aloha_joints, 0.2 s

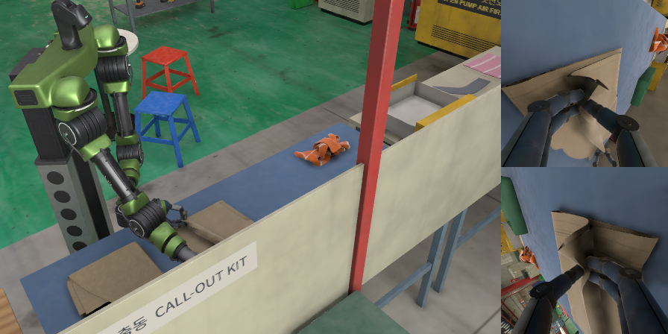R joints 35 30 47 87 -88 81, 647 -356 46, 39 62 -68, -44 -52 -73, 0, tips 0 -7 146, 12 10 146, -12 10 146. L joints -82 6 82 -86 -105 -83, 335 -120 50, 69 24 -68, 61 31 73, 0, tips 0 3 143, 12 -9 145, -12 -10 146. Torso joints 628. Base. Camera 658 -1545 1367, -2 80 -60, 100 0 -4
[-1.438, 0.105, 1.428, -1.508, -1.824, -1.449, 0.00, 0.000, 0.003, 0.143, 0.012, -0.009, 0.145, -0.012, -0.010, 0.146, 0.605, 0.519, 0.818, 1.526, -1.536, 1.407, 0.00, 0.000, -0.007, 0.146, 0.012, 0.010, 0.146, -0.012, 0.010, 0.146, 0.628, 0.000, 0.000, 0.000]

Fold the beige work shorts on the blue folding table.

[-1.389, 0.083, 1.530, -1.495, -1.797, -1.529, 0.00, 0.000, -0.025, 0.123, 0.012, 0.015, 0.133, -0.012, 0.015, 0.133, 0.586, 0.498, 0.901, 1.500, -1.498, 1.481, 0.00, 0.000, 0.028, 0.122, 0.012, -0.016, 0.132, -0.012, -0.016, 0.132, 0.628, 0.000, 0.000, 0.000]
